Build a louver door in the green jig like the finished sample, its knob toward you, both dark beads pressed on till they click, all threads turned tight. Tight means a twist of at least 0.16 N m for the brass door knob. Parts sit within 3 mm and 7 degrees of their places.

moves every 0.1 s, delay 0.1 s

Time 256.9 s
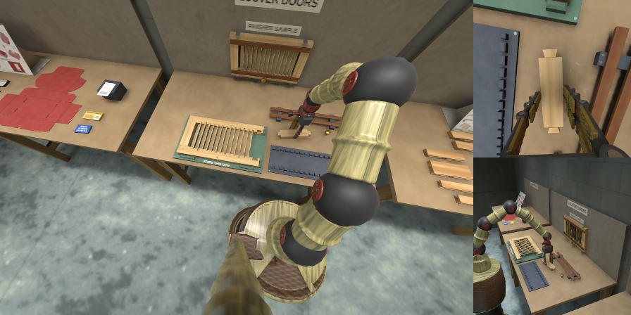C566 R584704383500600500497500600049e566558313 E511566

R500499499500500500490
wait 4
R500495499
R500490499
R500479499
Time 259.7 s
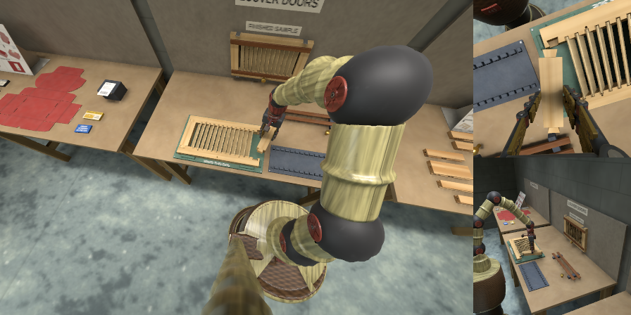C566 R537686365500600500410500543049e543541292 E511566

R478499490499484500500
R484506492500489500500
R490512495500493501500
R496511497
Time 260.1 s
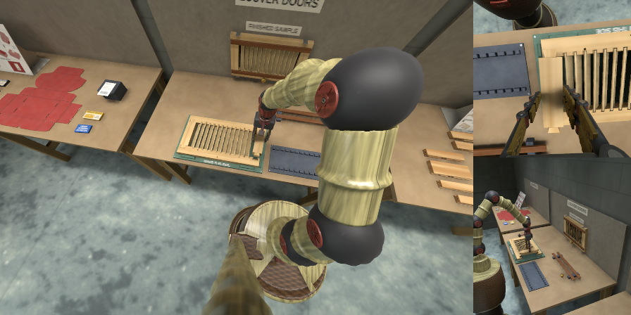C566 R528687362501600500402501521049e539541291 E511566

R500505499
R501501499
hold
hold
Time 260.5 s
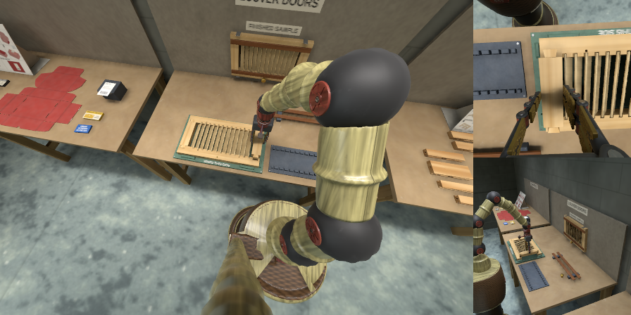C566 R527691361500600499402500519049e539543293 E511566

hold
hold
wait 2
R502498499
hold
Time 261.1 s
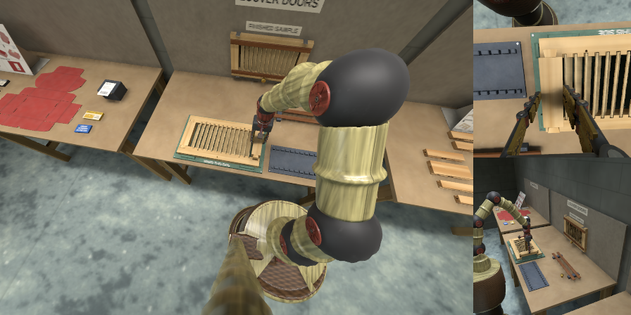C566 R527691361500600499402500519049e539543293 E511566

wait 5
R501499498
R501500498
R501502499
R500504499
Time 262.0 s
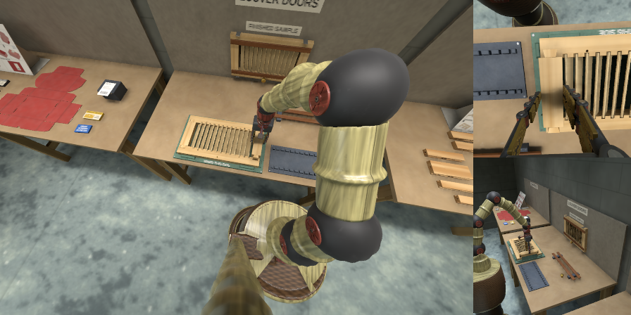C566 R527692361500600499402500519049e539543293 E511566

R500505499
R501505499
R501506499
R501506499
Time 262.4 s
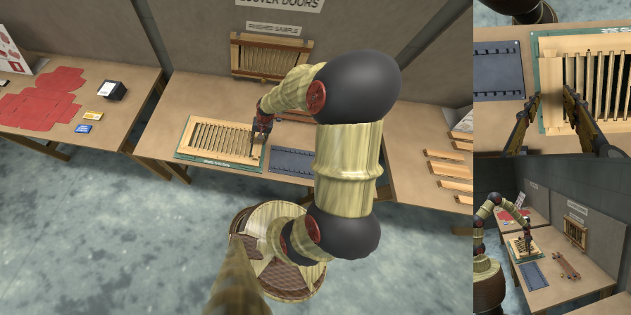C566 R527694361500600499402500519049e538544295 E511566

R501506499
R501506498
R501505499e498503510
R501504499
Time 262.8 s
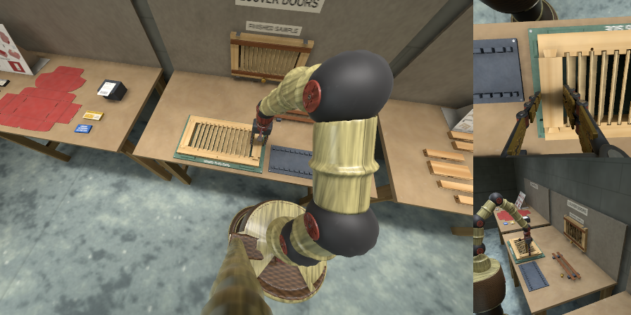C566 R527698361500600499402500518049e538546297 E511566

hold
hold
hold
hold
hold
